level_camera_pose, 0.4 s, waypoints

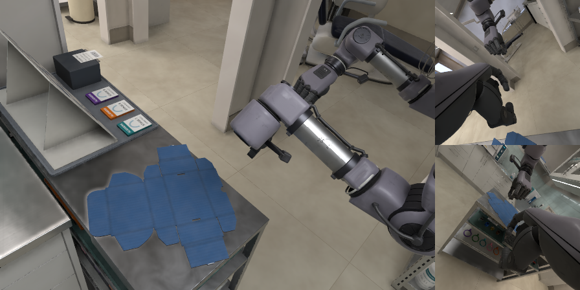R 338 543 776, -24 97 -3, -73 -20 -66, 14, tips 16 26 108, 23 67 109, 5 43 74, -11 40 66, -27 38 59. L 186 543 590, -2 97 24, -50 20 -84, 14, tips 16 -26 109, 23 -66 109, 5 -43 74, -11 -40 66, -27 -38 59. Base. Camera 697, 10 68 73, 99 -15 0
R584636444476597497427480434014t500500500i500500500m500500500r500500500l500500500 L546636397498597524450520416014t500500500i500500500m500500500r500500500l500500500 B500500500

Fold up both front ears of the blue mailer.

R584636444476597497428480434014 Lm500500501 B527455592
